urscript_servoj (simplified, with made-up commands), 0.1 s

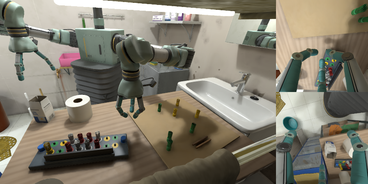R joints 105 25 -83 104 -116 123 127, 449 -81 202, 0 0 -100, 0 100 0, 142, tips 0 -82 147, 71 41 147, -71 41 147. L joints 84 72 -74 109 -132 125 68, 423 419 99, 0 0 -100, 25 97 0, 26, tips 0 21 147, 18 -11 146, -18 -10 147. Torso joints 262. Base. Camera 784 590 413, -81 -32 -48, -38 92 3
right: servoj([1.8347, 0.4435, -1.4522, 1.8078, -2.0328, 2.1552, 2.2238])
right: rq_move(0)
right: set_thumb([0.000, -0.082, 0.147])
right: set_index([0.071, 0.041, 0.147])
right: set_middle([-0.071, 0.041, 0.147])
left: servoj([1.4646, 1.2575, -1.2881, 1.8950, -2.3113, 2.1753, 1.1940])
left: rq_move(209)
left: set_thumb([0.000, 0.021, 0.147])
left: set_index([0.018, -0.011, 0.146])
left: set_middle([-0.018, -0.010, 0.147])
set_torso([0.262])
set_base([0.000, 0.000, 0.0000])

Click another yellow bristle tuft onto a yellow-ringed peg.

left: servoj([1.4481, 1.4231, -1.2803, 1.9606, -2.2731, 2.1506, 1.1123])
left: set_index([0.018, -0.010, 0.147])
